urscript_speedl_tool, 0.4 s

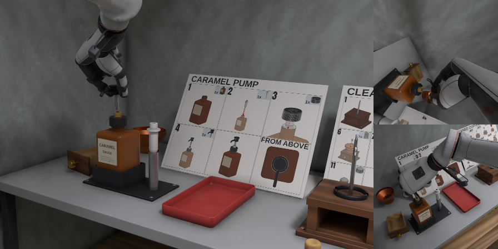R -176 156 1078, 32 80 51, -85 0 53, 9, tips 21 45 176, 24 88 177, 9 64 89, -14 60 80, -31 59 73. Camera 400, 0 22 98, 100 -2 0

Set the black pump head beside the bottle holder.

speedl(in_tool([-0.006, 0.000, -0.008, 0.00, 0.00, 0.00]), a=5)
rq_move(255)
set_thumb([0.003, -0.002, 0.000])
set_index([0.000, 0.000, 0.000])
set_middle([0.000, 0.000, 0.000])
set_ring([0.000, 0.000, 0.000])
set_little([0.000, 0.000, 0.000])
